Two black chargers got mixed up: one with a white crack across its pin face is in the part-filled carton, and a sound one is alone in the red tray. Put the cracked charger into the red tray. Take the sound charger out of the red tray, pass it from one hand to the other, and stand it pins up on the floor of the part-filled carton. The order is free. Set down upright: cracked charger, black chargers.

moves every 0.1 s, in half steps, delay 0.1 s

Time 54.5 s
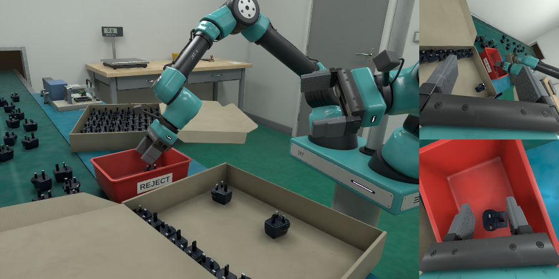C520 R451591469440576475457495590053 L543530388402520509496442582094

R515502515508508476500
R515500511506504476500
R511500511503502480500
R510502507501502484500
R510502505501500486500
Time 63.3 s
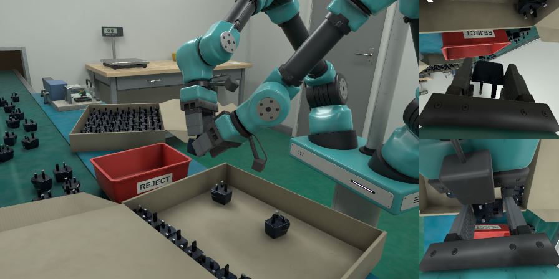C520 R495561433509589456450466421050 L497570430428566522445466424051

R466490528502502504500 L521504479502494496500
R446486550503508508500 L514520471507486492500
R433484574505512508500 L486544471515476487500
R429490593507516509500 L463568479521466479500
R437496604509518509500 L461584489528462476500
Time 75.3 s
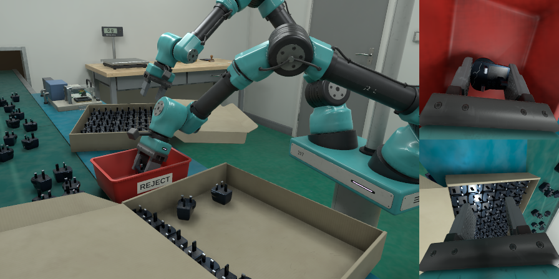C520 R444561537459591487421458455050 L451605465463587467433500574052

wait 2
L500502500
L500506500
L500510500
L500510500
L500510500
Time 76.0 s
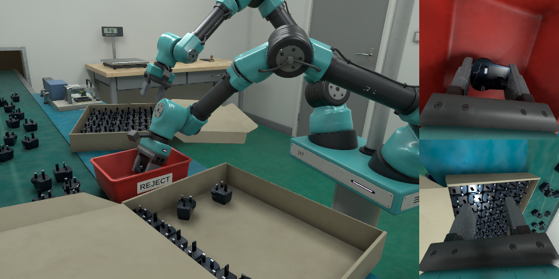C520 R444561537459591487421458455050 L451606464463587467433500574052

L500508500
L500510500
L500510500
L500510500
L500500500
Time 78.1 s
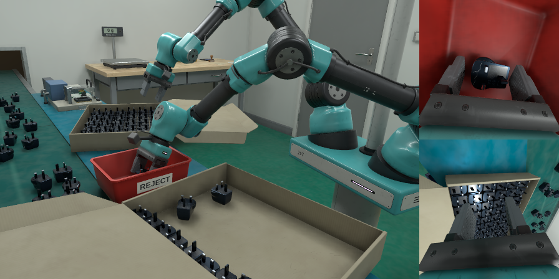C520 R444561537460591487421458455050 L451606465463587467433500574074

L535406512509508509500
L553402510515510509500
L568412505520514507500
L580420500522514506500
L582432496522512506500
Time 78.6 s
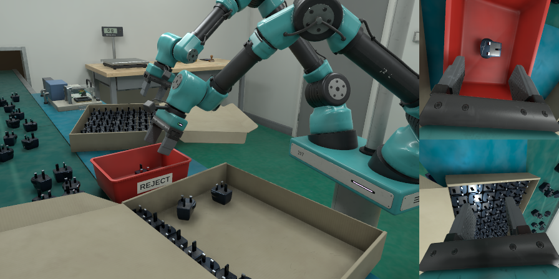C520 R444561537460591487421458455050 L463582467454586480440486579074

L577444493520512505500
L567456495518510503500
L552468496514506501500
L538476497510504501500
L522488498506504500500
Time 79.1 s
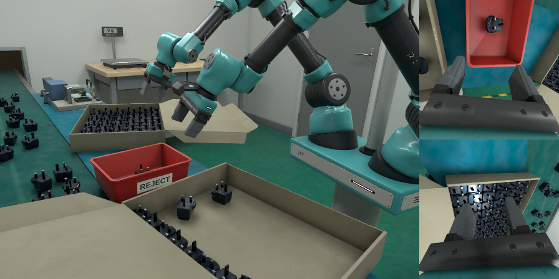C520 R444561537460591487421458455050 L482567466449586499449470581074

hold
L500502500500500500500
hold
hold
hold
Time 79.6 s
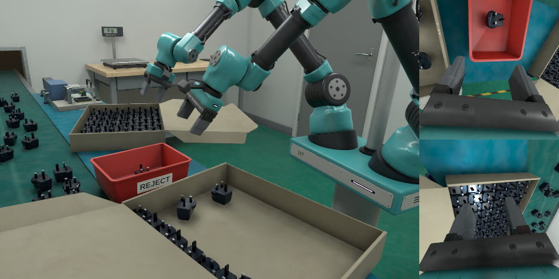C520 R444561537460591487421458455050 L485566466449586502450468581074

hold
hold
hold
hold
hold
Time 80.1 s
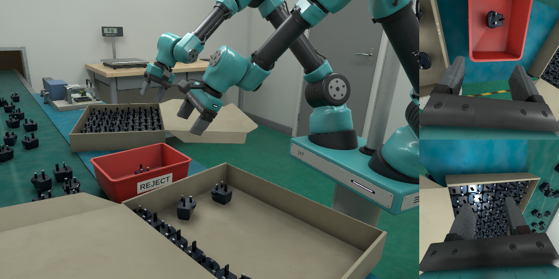C520 R444561537459591487421458455050 L485566466449586502450468581074

hold
hold
hold
hold
hold
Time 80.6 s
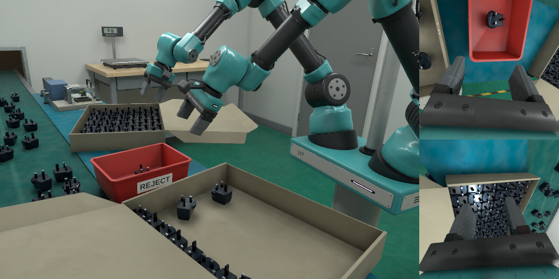C520 R444561537459591487421458455050 L485566466449586502450468581074

done
